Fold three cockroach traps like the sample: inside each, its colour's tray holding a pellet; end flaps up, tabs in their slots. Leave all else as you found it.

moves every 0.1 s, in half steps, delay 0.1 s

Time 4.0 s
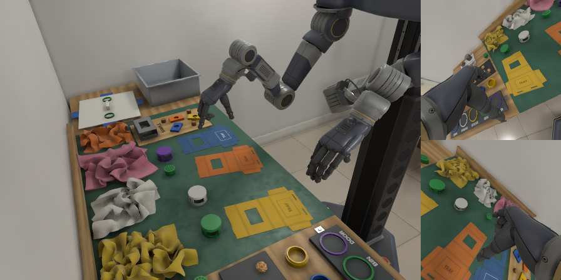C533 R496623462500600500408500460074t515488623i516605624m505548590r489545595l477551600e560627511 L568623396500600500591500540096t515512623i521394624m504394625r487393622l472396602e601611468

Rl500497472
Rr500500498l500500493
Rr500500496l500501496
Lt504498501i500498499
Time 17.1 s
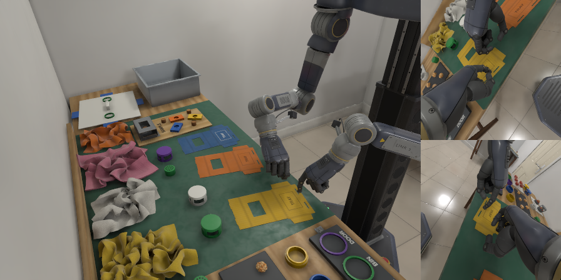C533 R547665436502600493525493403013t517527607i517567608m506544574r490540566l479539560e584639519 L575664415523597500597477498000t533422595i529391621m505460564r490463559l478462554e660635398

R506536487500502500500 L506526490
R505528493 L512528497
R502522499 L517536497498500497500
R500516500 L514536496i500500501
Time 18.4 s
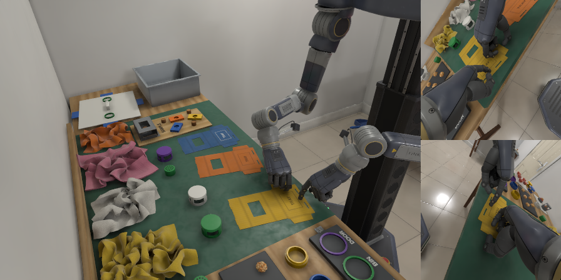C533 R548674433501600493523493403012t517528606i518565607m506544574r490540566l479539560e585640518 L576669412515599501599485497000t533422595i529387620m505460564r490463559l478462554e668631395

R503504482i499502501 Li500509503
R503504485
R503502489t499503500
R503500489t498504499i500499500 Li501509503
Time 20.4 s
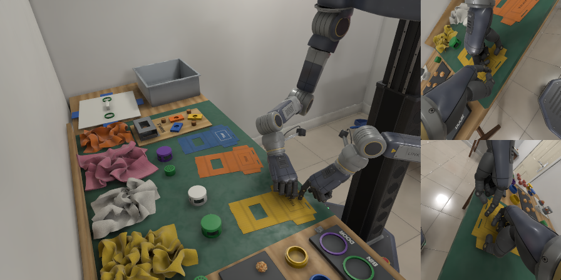C533 R550673423501600493523493403012t518528606i517567607m506544574r490540566l479539560e581638514 L576669411515599501599485497000t533422595i530388621m505460564r490463559l478462554e668631395

R496472500 L487484501
R495474473503496501500 L489470502
R497480444506488503500 L499466503i499498500e467508508
R500486428509484504500 L505480504i500491498
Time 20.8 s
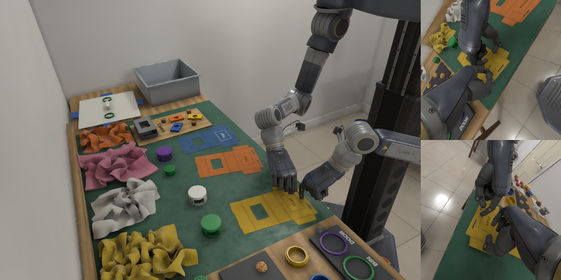C533 R549667421501600494524494403013t518528606i517567607m506544574r490540566l479539560e578637512 L573665411521598500598479497000t533422595i529401624m505460564r490463559l478462554e660634397

R502492425512480505500 L506496506i500490497
R508502426512478505500 L506502506
R511512428510480506500 L505504504i500497499
R514516436507484505500
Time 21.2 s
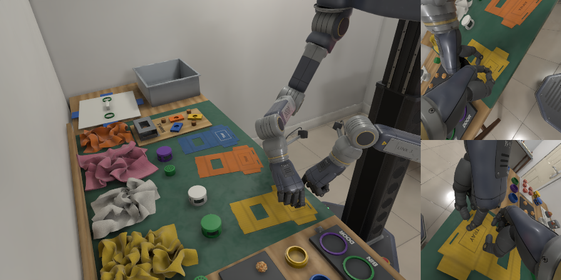C533 R549666405499600503538503408013t518528606i517567607m506544574r490540566l479539560e566626496 L574663412523597499597477497000t533422595i529392622m505460564r490463559l478462554e659634398

R512514449506488503500
R507508473503492501500
hold
R500500504498500501500
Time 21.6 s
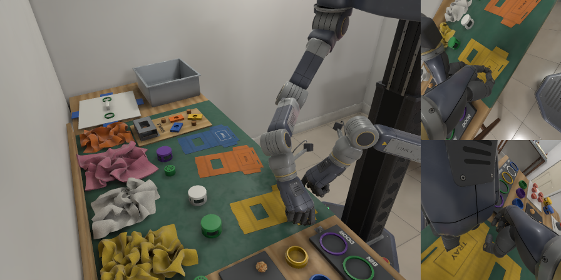C533 R551669393496600508547509412013t518528606i517567607m506544574r490540566l479539560e564616483 L574663412523597499597477497000t533422595i529390622m505460564r490463559l478462554e659634397

hold
hold
R501500502
R503488498500498500500 L505500501500498500500
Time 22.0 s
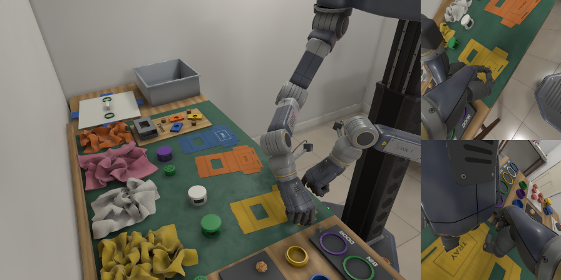C533 R551669394496600508547509412013t518528606i517567607m506544574r490540566l479539560e564617483 L574663412523597499597477497000t533422595i529390622m505460564r490463559l478462554e659634397

R507468491500492500500 L510500501500492500500
R506464490498490501500 L511498503498490501500
R504482495 L506498503498494501500
R504496502500498500500
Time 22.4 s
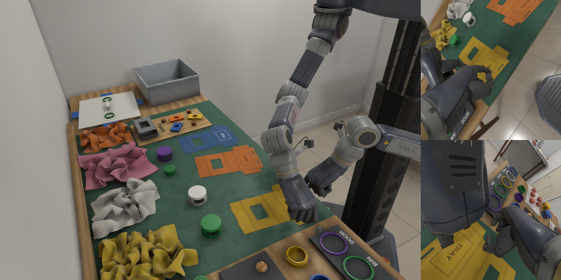C533 R552664392495600507551509414013t518528606i517567607m506544574r490540566l479539560e564614481 L576663412523597500597477501000t533422595i529390622m505460564r490463559l478462554e661634398

hold
hold
hold
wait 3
R499514503 L488510500
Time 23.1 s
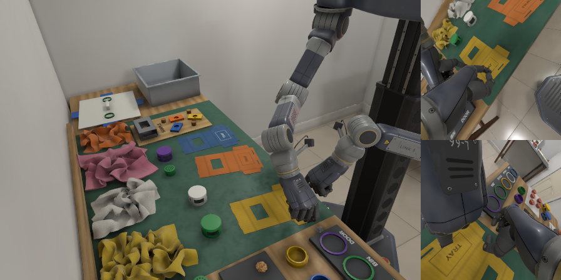C533 R552663392495600507552509415013t518528606i517567607m506544574r490540566l479539560e563614481 L576663412523597500597477502000t533422595i529390622m505460564r490463559l478462554e661634398

R499530503 L479520496
R501538502 L486524496
R501536502 L502526499
R501528502 L512528497
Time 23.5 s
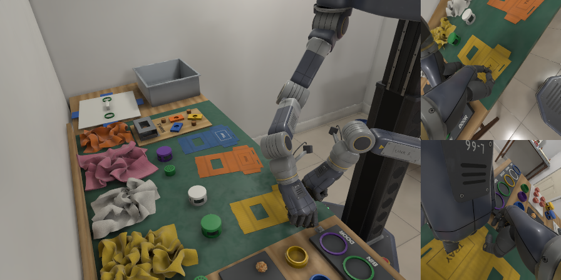C533 R552670392495600508552509415013t518528606i517567607m506544574r490540566l479539560e564614480 L573667411522598500597478502000t533422595i529391622m505460564r490463559l478462554e659635399

R501520502500500500500 L517536497i500499499
R498514501 L514534496i500501500
R495512503 L510530497500500488500i500503501
R493506509 Li500503501
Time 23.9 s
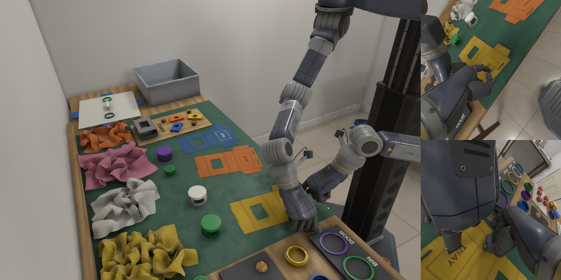C533 R553674392495600507552509415012t518528606i517566607m506544574r490540566l479539560e565614479 L574669411516599501599484502000t533422595i529386619m505460564r490463559l478462554e665633397

R492504514 Li500504502
R492504518i500500501
R494504517
R495502515i500500501 Li499505502
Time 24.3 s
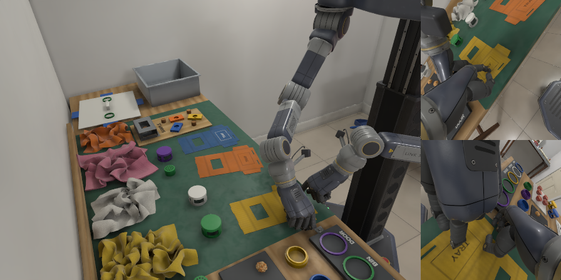C533 R552674394495600507552508415013t518528606i517568608m506544574r490540566l479539560e565616482 L574669411515599502599485502000t533422595i529386619m505460564r490463559l478462554e666632397

R496500509 Li499506503
R497498506i501496500 Li499507503
R497498506i501495499
R497496506i501494499 Li498508503
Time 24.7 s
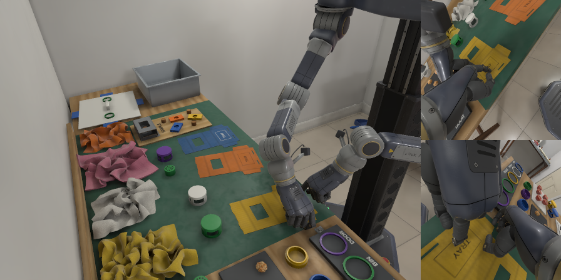C533 R551673395495600507552509415015t518527606i517571609m506544574r490540566l479539560e565617483 L574669411515599502599485502000t533422595i529387620m505460564r490463559l478462554e666632397

R499496505i501493498 Li498509503
R497494506i501492497 Li498509504
R496492509i501492497 Li498510504
R495492515i502491496
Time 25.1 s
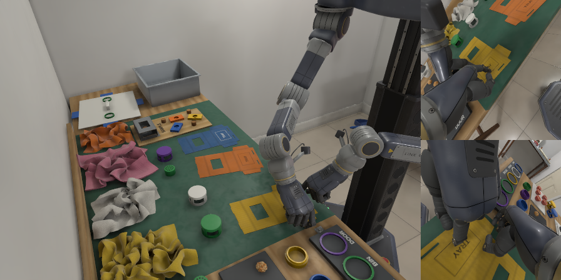C533 R551672395495600507552509415015t518527606i516571610m506544574r490540566l479539560e565617483 L574669411515599502599485501000t533422595i529388621m505460564r490463559l478462554e666632397

R492494521i502490496
R489498529i502489495
R488506535
R490518531i501492498e494512522 Li498511504
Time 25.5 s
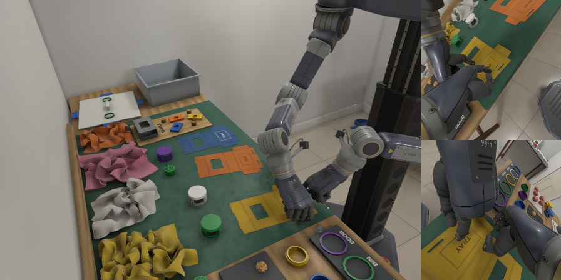C533 R550669398495600507552508415011t518527606i518563605m506544574r490540566l479539560e564618486 L574669411515599502599485501000t533422595i529388621m505460564r490463559l478462554e666632397

R492518518i500498500 L508528498
R494514510i500501501
R497510506i499502502
R500498500i499504503
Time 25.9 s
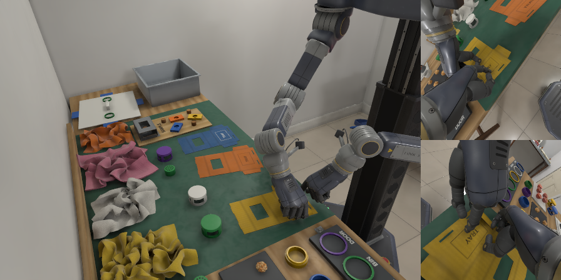C533 R549673402495600507552509415009t518528606i519560604m506543574r490540566l479539560e563620489 L574669411515599502599485502000t533422595i528389621m505460564r490463559l478462554e666633397

R501484495i499505503 L508524498i499510503
R500472493i499505503 L496504498e460520519
R499470498i499504502 L486484496i499510503
R494474529496506498500 L490470499i498509502
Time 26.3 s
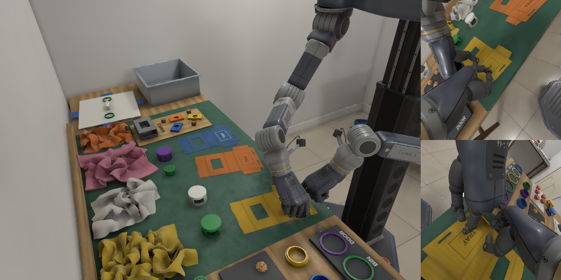C533 R549669401495600507552509415012t518528606i518565608m506544574r490540566l479539560e563620489 L572668410518598501598482502000t533422595i529394623m505460564r490463559l478462554e664634398

R491480563494512497500i500501499 L501464506i500499500
R489488581491516496500i500500499 L513478511i501493498
R492494581490520494500 L520496511i501492497
R498506580490520494500 L521504508i501494498
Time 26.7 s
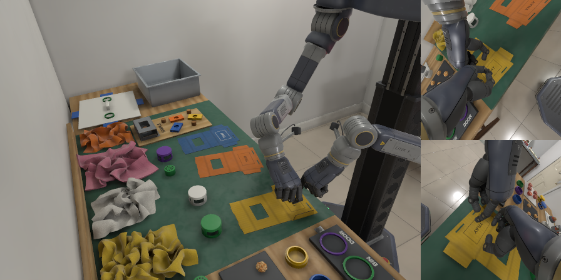C533 R547665414498600502543503410013t518528606i517567608m506544574r490540566l479539560e565627500 L573662411522597501597478502000t533422595i528394623m505460564r490463559l478462554e657636400

R502514575490520494500 L517504506
R503518568491518496500 L512504505
R505516555494514497500
R505510532
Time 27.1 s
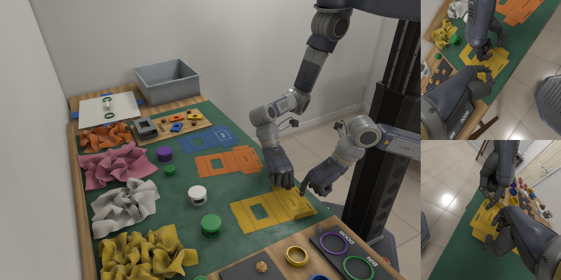C533 R548668429501600494530494405013t518528606i517567608m506544574r490540566l479539560e578637515 L576663412523597501597477502000t533422595i529390621m505460564r490463559l478462554e661635400

R502504511500502500500
R501500502500500500500
hold
R501500502 L501500502
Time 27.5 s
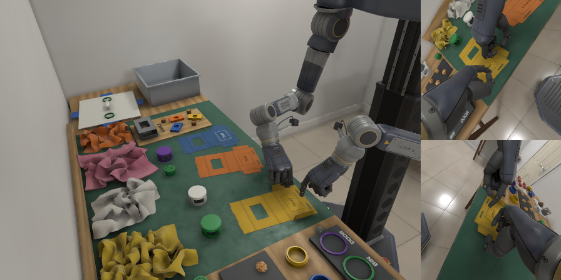C533 R548669431502600493528493404013t518528606i517567608m506544574r490540566l479539560e582639517 L576663412523597501597477502000t533422595i529390621m505460564r490463559l478462554e661635400

R500510500 L501508502
R498520501 L500518500
R501524502 L502524499
R501520502 L506526499
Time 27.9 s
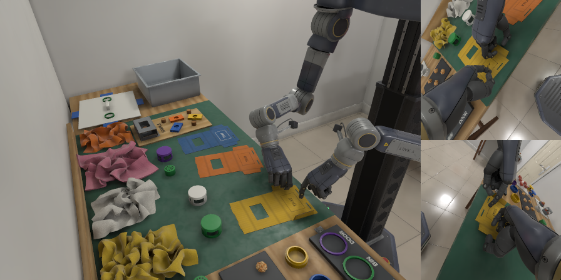C533 R548672431502600493528493404013t518528606i517567608m506544574r490540566l479539560e582639518 L576666412523597501597477502000t533422595i529390621m505460564r490463559l478462554e662635400

R502514499 L512528497e524486481
R502510499 L517534497499498498500e523478468
R502506492 L514534496e511486475
R504506486 Li499504501
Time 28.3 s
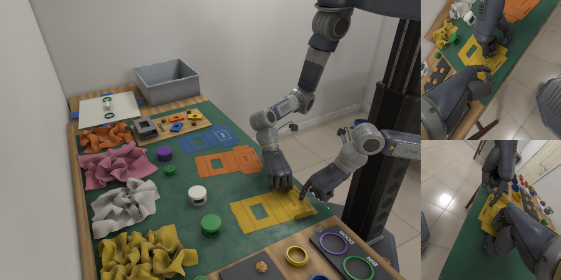C533 R548674431501600493528493404013t517528606i517566607m506544574r490540566l479539560e583638518 L577668412517598501598483502000t533422595i529386620m505460564r490463559l478462554e667631395

R503506485 Li499505502
R503504482 Li499506502
R504502484t499501500
R505500488 L507526496i500506503
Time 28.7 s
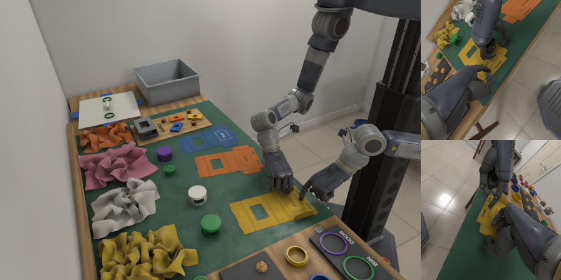C533 R548674429501600493528493404015t518526607i517566608m506544574r490540566l479539560e581638517 L577669412516599501599484503000t533422595i528385619m505460564r490463559l478462554e669630394

R505498493t499502499 Li501510504
Rt500503498 Li501512505
R504496495 Li501513505
R503492494t500504498 Li501514505
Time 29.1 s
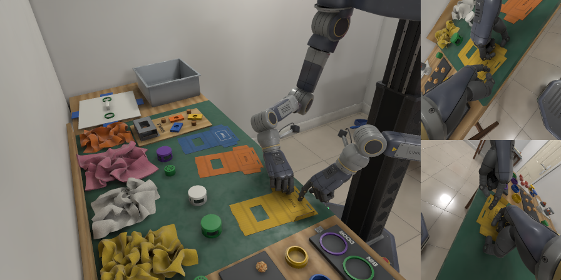C533 R548674428501600493528493404015t517525608i517566608m506544574r490540566l479539560e581638516 L577669411515599502599485503000t533422595i528383618m505460564r490463559l478462554e669630394

R503490494 Li501515506
R504492491t501505497 Li501516506
R505492485 Li501517506
R507490480t501506497 Li501516505
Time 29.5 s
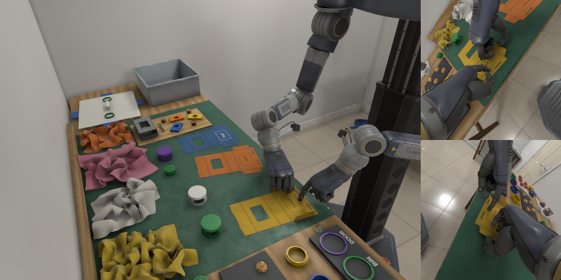C533 R548672428501600493528493404015t517525607i517566608m506544574r490540566l479539560e581638516 L577669411515599501599485503000t533422595i528384619m505460564r490463559l478462554e669630394

R510496473 Li502517506
R512504470t500506498 Li502518506
R510510478
R505508485t500502500 Li500519506
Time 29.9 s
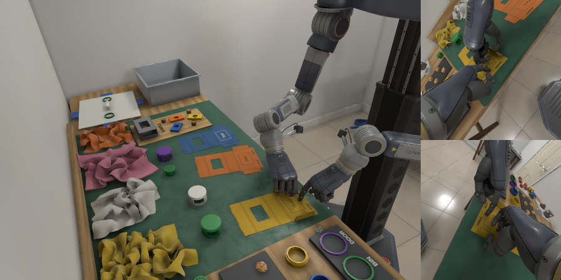C533 R550671423502600494528493404011t517529604i517567608m506544574r490540566l479539560e579637514 L576669411515599502599485504000t533422595i530385619m505460564r490463559l478462554e669630394

R502510492t500501501 Li500520506
R502510496t500500502 Li499521506
R500498500t500499502 Li499522506
R499484505t500498502 L510522501i499522506
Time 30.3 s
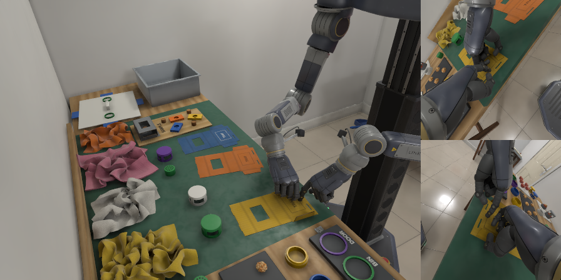C533 R551673421502600493528493404009t517531605i517567608m506544574r490540566l479539560e578637513 L576669411515599502599485504000t533422595i530386619m505460564r490463559l478462554e669630394

R498472508t501497501 L501502502i499523506
R494468506500502500500t500497501 L491480501
R472464496502516499500t500497501 L494470501i498518504
R451464487503534498500t500499500 L496464500499504494500i499498500
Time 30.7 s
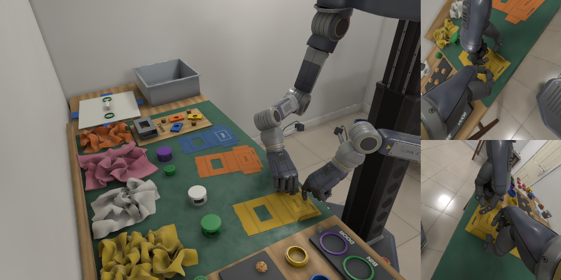C533 R549667422502600494526493404012t518528607i517567608m506544574r490540566l479539560e578637513 L575666411520598501598480503000t533422595i529407625m505460564r490463559l478462554e664632395

R441474479505550497500 L486466488498514497500i499490498e461506497
R438484474506560499500 L470474473499526498500i500486497e451498480
R434492471506564499500 L452486458501538497500i500488497
R433498470506566499500 L437494444500544500500i501491497
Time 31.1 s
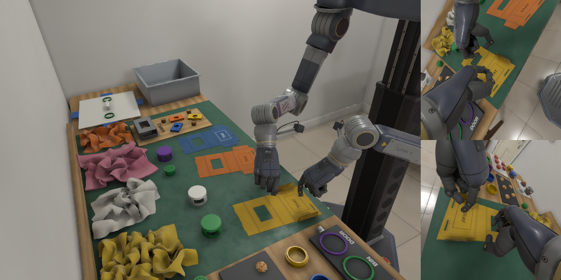C533 R536662417502600497487498401013t518528607i517567608m506544574r490540566l479539560e573634509 L570660407522597498597477489000t533422595i528398623m505460564r490463559l478462554e656634394

R433500470506566499500 L429498438500548500500
R435502468506566499500 L429500438499548503500
R436502470506566499500 L430500439499548503500i500499500
R437502472506564499500 L433500442499546503500
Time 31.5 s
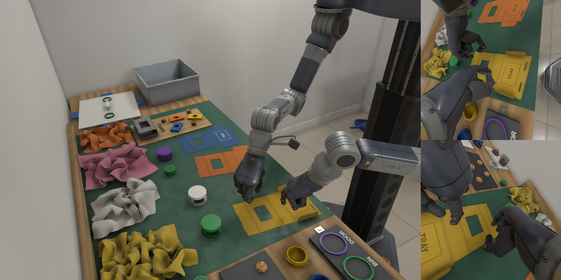C533 R520663410504600501441503420013t518528607i517567608m506544574r490540566l479539560e569629500 L554659393521597490586477455000t533422595i529391621m505460564r490463559l478462554e641623378

R441502474506554499500 L444500452499540503500
R450502478504542500500 L458500464501532502500
R472500488503524501500 L477498481501518502500
hold
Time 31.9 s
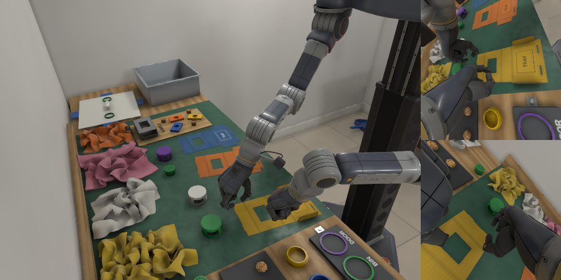C533 R508663404506600504416507447013t518528607i517567608m506544574r490540566l479539560e564620487 L542660383517598486571478433000t533422595i529390621m505460564r490463559l478462554e627614372

L502498503498500501500
R503500505498500501500
hold
R501500502
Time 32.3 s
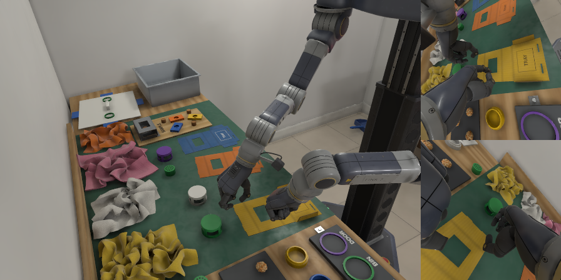C533 R508663404506600503415507448013t518528607i517567608m506544574r490540566l479539560e564619486 L542659383516598485570478433000t533422595i529390621m505460564r490463559l478462554e626613371

hold
L503500501
L503500501
hold
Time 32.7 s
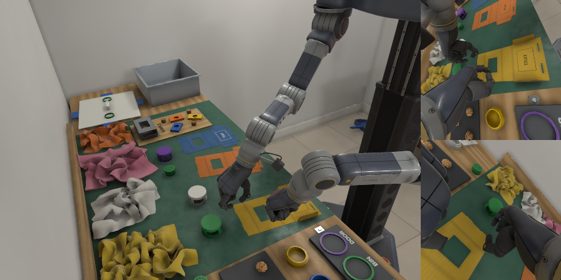C533 R508663404506600503415507448013t518528607i517567608m506544574r490540566l479539560e564619486 L542660382516598485571478433000t533422595i529390621m505460564r490463559l478462554e626613371

hold
R504516500 L505522501e503502501
R510532497 L510544501497498499500
R513536495500498500500 L509542499
R512534497 L508532498500498500500
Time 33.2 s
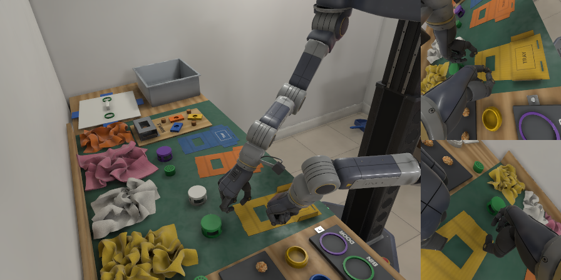C533 R509667404506600504415507448013t518528607i517567608m506544574r490540566l479539560e565619486 L543665382516597484571477433000t533422595i529390621m505460564r490463559l478462554e627614372

R507528500 L510528497
R503522501 L511534496
R501516502 L510534497
R498512501 L506532499
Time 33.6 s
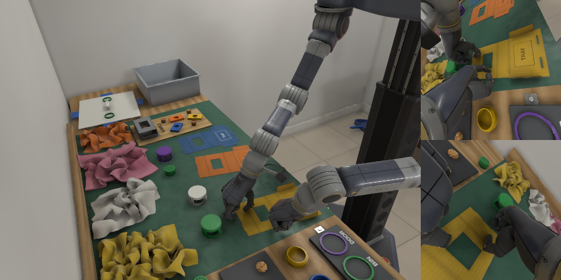C533 R511673403506600504415507447013t518528607i517567608m506544574r490540566l479539560e566620486 L544668381513598487572481433000t533422595i529387620m505460564r490463559l478462554e630617373

R504508502 Li499504502
R510504506
R516504507 Li498505502
R514504508i500500501 Li498506503
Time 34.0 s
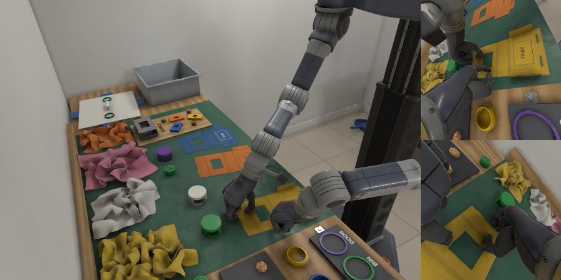C533 R512674403506600503415506447013t518528606i517567607m506544574r490540566l479539560e566621486 L544669380512599489572484433000t533422595i530386619m505460564r490463559l478462554e631617374

R511502507 Li498507503
R507500505
R505500504i501494499 Li497508503
R505498504i501493498 Li497509504
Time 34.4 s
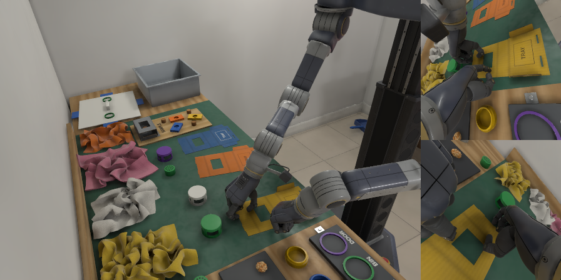C533 R514673404505600503415506447015t518528606i517571609m506544574r490540566l479539560e567622487 L544669380511599490572485433000t533422595i530386620m505460564r490463559l478462554e631617374

R505496504i501492498
R504494502i502491497 Li497510504
R505490504i502490496 Li496510504
R509486504i502489496
